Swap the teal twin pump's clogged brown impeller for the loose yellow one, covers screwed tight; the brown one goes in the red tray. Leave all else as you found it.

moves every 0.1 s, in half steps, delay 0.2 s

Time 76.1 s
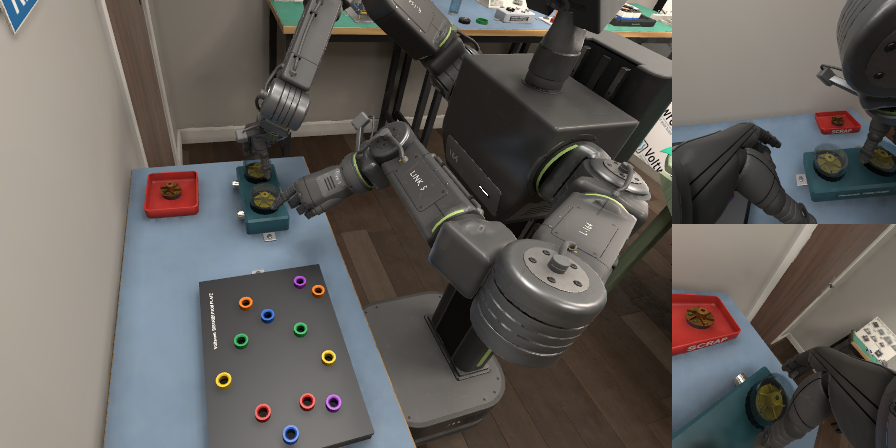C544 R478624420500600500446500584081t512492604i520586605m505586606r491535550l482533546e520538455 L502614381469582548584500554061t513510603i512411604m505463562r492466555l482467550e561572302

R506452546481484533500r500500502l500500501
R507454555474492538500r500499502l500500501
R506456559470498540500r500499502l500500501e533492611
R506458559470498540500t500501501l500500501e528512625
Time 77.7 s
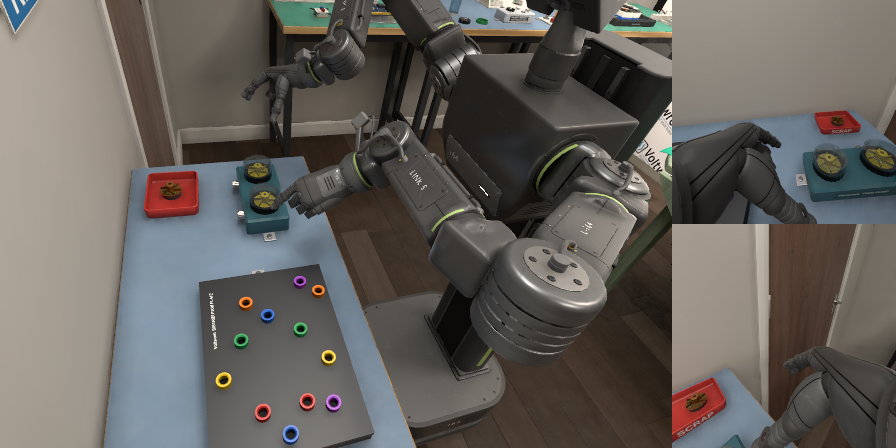C544 R477604441450579465435493576081t512490603i520589604m505590606r492534556l482532550e534542504 L502614381469582548584500554061t513510603i512411604m505463562r492466555l482467550e561572302

hold
hold
hold
hold
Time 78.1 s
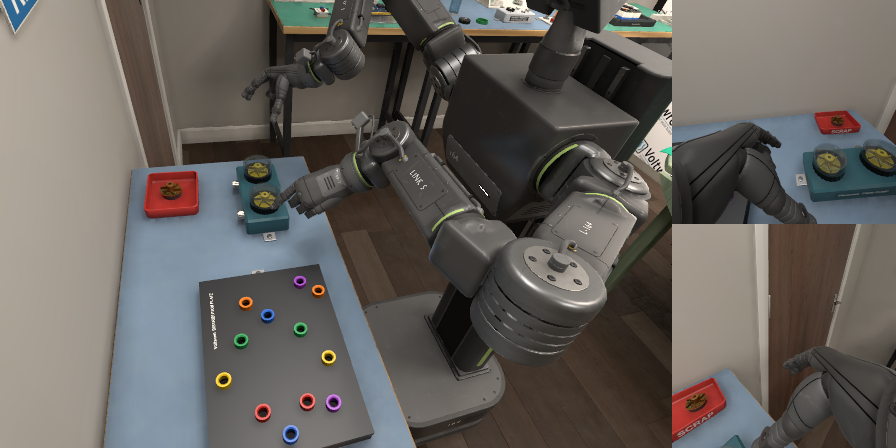C544 R477604441450579465435493576081t512490603i520589604m505590606r492534556l482532550e534542504 L502614381469582548584500554061t513510603i512411604m505463562r492466555l482467550e561572302

hold
hold
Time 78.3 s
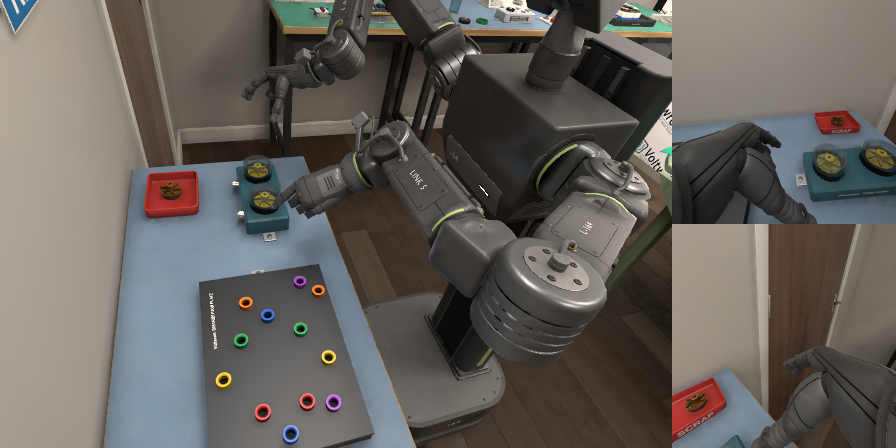C544 R477604441450579465435493576081t512490603i520589604m505590606r492534556l482532550e534542504 L502614381469582548584500554061t513510603i512411604m505463562r492466555l482467550e561572302

hold
hold
hold
hold
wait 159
done
